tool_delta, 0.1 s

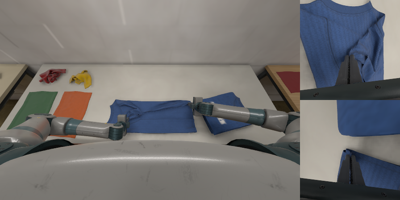R 327 781 374, 0 85 53, -1 53 -85, 3. L -175 778 244, 0 85 52, 1 -52 85, 2. Base. Head 0 62. Camera 1628, 0 88 47, 100 0 0

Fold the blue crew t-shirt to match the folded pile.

R500500500500500500498 L500500500500500500499 B500500500
